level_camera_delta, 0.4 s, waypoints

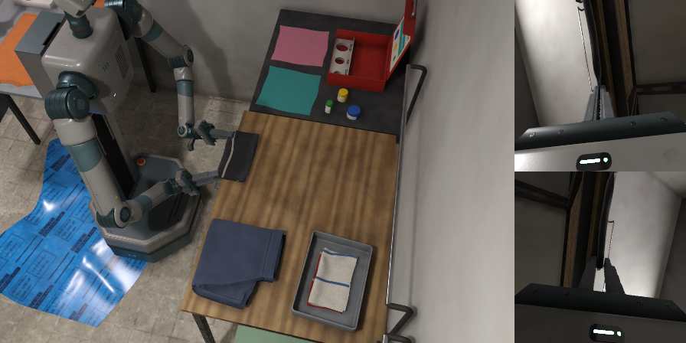R -199 1640 1045, 92 -40 0, -39 -91 9, 19. L -150 1641 1251, 83 -38 -40, 38 92 -8, 3. Base. Camera 2436, -2 84 54, 100 2 0

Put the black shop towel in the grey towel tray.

R499504506496500480499 L501501500500500500497 B501500500
